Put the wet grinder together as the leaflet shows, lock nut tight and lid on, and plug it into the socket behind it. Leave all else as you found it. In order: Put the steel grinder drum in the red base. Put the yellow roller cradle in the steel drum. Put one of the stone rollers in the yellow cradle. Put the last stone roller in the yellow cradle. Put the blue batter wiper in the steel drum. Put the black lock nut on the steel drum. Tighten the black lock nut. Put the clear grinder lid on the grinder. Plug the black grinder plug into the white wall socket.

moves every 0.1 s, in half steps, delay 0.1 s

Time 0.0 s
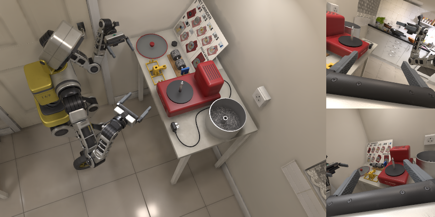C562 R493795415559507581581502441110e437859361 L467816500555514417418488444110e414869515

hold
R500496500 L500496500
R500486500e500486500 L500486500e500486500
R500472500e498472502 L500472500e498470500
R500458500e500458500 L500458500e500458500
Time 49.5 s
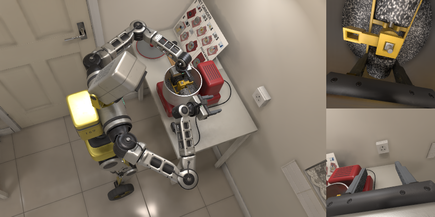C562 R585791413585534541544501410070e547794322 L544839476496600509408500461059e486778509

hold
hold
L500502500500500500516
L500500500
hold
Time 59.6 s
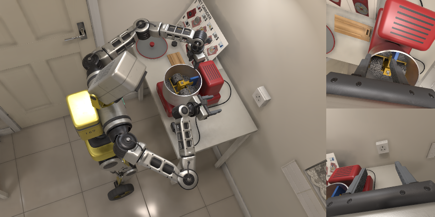C562 R585791413585534541544501410070e547794322 L561810487503600504545502411047e490764502

L456512620508482492500
L456514620508482492507
L460520616508484492500
L464530614508484492500
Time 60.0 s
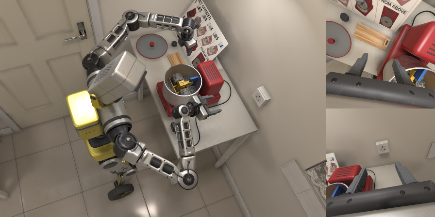C562 R585791413585534541544501410070e547794322 L552812512509599510556504417062e476766515

L472544610508484490500
L476556608506482490500
L482568604506482490500
L486576602508484490500
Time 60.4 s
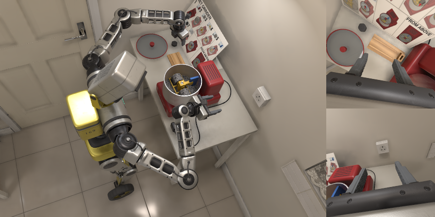C562 R585791413585534541544501410070e547794322 L545821535514598517566504425062e465771522

L488578600508484488500
L488578598506484488500
L492582590506484490500
L500586576506488492500
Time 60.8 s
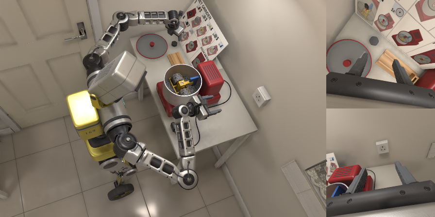C562 R585791413585534541544501410070e547794322 L542837557519595523575501433062e462779524

L512588550504494494500
L520584526
L516554508
L508520498
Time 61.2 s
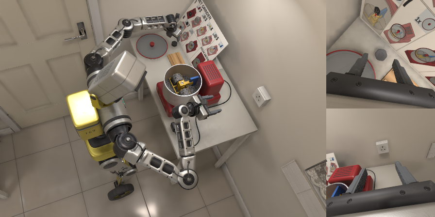C562 R585791413585534541544501410070e547794322 L542854569521594527578500438062e469789521

hold
L502500498
hold
hold
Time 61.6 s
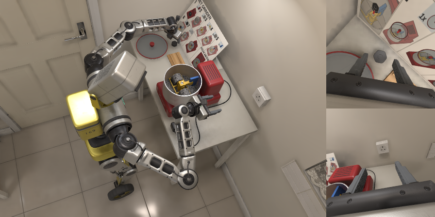C562 R585791413585533541544501410070e547794322 L544858569521594527578500438062e470791520

hold
hold
L502528500500498500493
L502554500
L502560502
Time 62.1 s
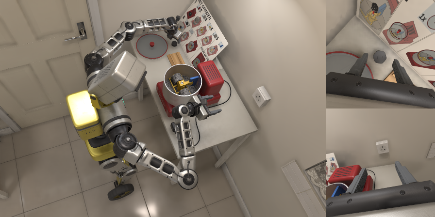C562 R585791413585533541544501410070e547794322 L544860569521594527579500438062e471792519

L502546502
L500528500
L500512500
hold
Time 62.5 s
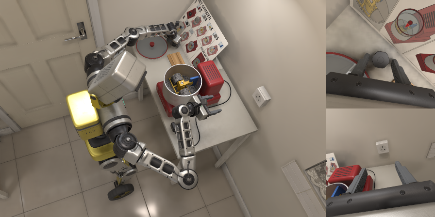C562 R585791413585534541544501410070e547794322 L544870569521594527579500438055e475798516

hold
L500500500500500500460
L500500500500500500460
L500500500500500500460
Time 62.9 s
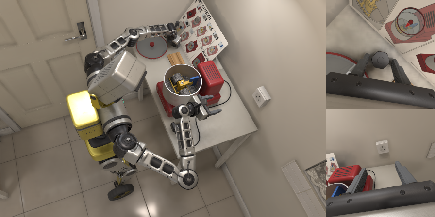C562 R585791413585534541544501410070e547794322 L544871569521594527579500438051e475798516

L500500500500500500490
L500500500500500500490
L500500500500500500490
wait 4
L500462500
L500424498
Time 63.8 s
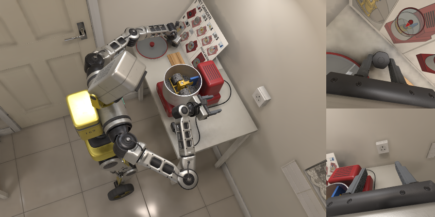C562 R585791413585534541544501410070e547794322 L544870569521594527579500438041e475798516

L498404492500498500500
L496410482498496500500e472442524
L496412464498490500500
L492414448498484502500
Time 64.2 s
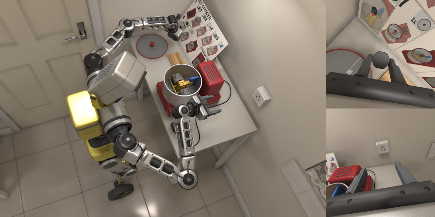C562 R585792413585534541544501410070e547795322 L544851566521594527580500440041e469787521

L490414436498482502500
L490414432498482502500
L490414432498480500500
L490414432498480500500
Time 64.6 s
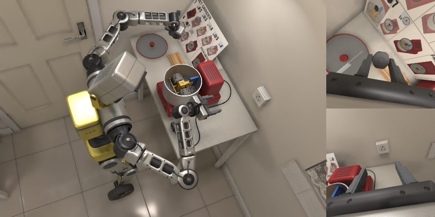C562 R585791413585533541544501410070e547795322 L542833553517594529587500451041e463777524

L492414430498480502500
L494418428498482502500
L498432420498482502500
L502448414498482502500
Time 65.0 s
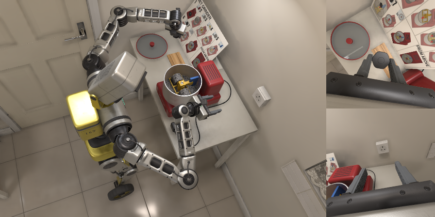C562 R585791413585534541544501410070e547795322 L540817540513594530593500462041e461768523

L510466404498480500500
L516482398498480500500
L518492392500482502500e550478468
L520496392500482502500
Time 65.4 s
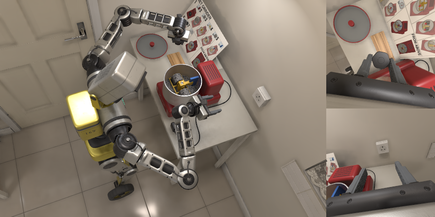C562 R585791413585534541544501410070e547795322 L543809518508595531597499478041e467764519

L520496390500482500500
L520498390500480500500
L520496392500480500500
L520496392500482500500
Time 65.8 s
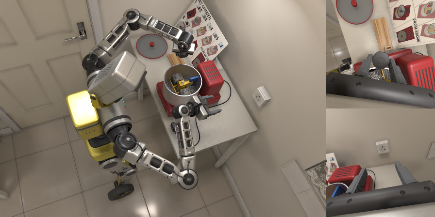C562 R585791413585534541544501410070e547794322 L546808497503595532599500489041e479760510

L520496390502482500500
L518498390502482500500e552478424
L518498394502482500500e544472418
L518500402500482498500e540482420
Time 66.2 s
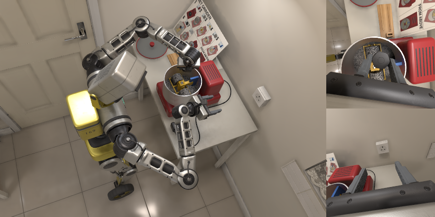C562 R585791413585534541544501410070e547794322 L551807471498594534600500505041e492757496

L512518430500488498500e530504446
L506532464
L502526490500498500500
hold
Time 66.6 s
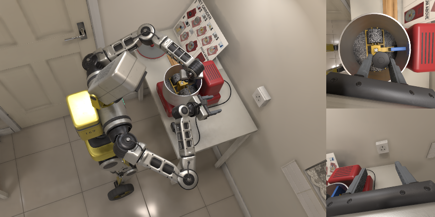C562 R585791413585534541544501410070e547795322 L554811459496594534599499512041e498757484

hold
hold
L492510510
L482520520
L478526524
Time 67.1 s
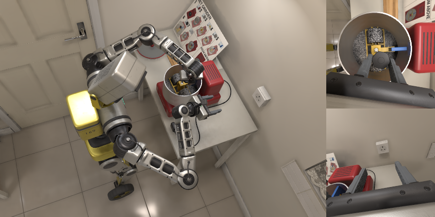C562 R585791413585534541544501410070e547795322 L553812459496594534599499513041e498757485

L482526520
L488528510500500502500
L496528502
L500522500
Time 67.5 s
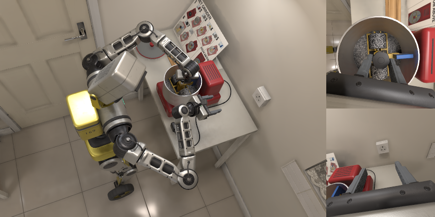C562 R585791413585534541544501410070e547795322 L549818463496594534599500513041e496759490

L500518500
L500516500
L500516500
L500510500
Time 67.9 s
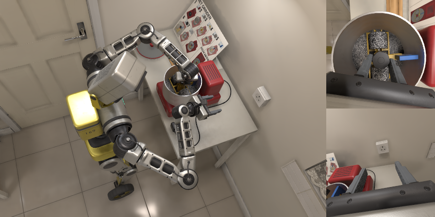C562 R585791413585534541544501410070e547795322 L549823463495594534599500513041e497761490

hold
hold
L500502500500500500511
L500500500
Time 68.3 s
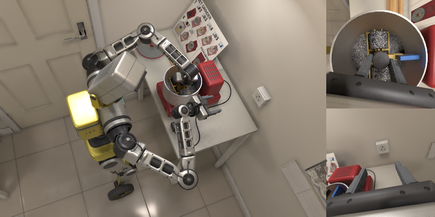C562 R585791413585533541544501410070e547795322 L549823463496594534599500513041e497762490

hold
L500498500496496498500
L500500500482472490500
L500504500464444482500
